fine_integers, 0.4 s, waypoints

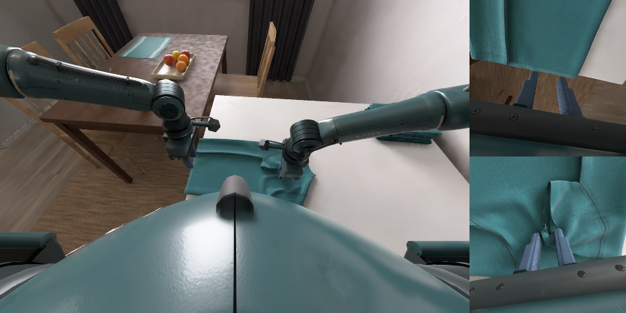R 381 -162 805, 14 -2 -99, 99 -9 14, 23. L 386 135 873, 0 0 -100, -100 9 0, 31. Base. Head 0 54. Camera 102 0 1283, 58 0 -81, 0 -100 0
38103,-16244,80541,22432,20395,1389,2262,38566,13458,87266,-21148,23227,46,3098,0,0,0,7,9484

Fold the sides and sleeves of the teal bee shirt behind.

38021,-16161,80561,22976,20901,368,2822,38567,13460,87263,-21142,23204,68,3098,0,3,4,8,9479
